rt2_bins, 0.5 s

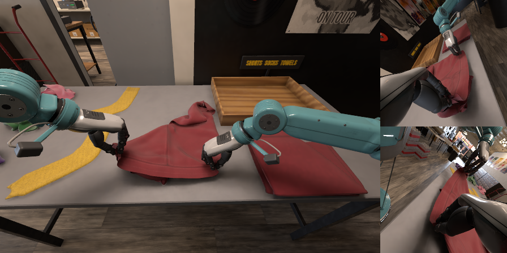R 451 -76 865, 0 0 -100, 8 100 0, 0, tips 15 36 126, 22 50 126, 6 52 125. L 444 196 956, 0 0 -100, -57 82 0, 0, tips 14 -34 124, 21 -48 125, 4 -48 126. Base. Head 0 43. Camera 188 0 1278, 73 0 -68, 0 -100 0

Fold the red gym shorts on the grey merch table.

0 132 125 175 131 127 117 255 128 128 128 128 128 128 128 128 128 135 138 143 126 126 118 255 128 128 128 128 128 128 128 128 128 128 128 128 128 128
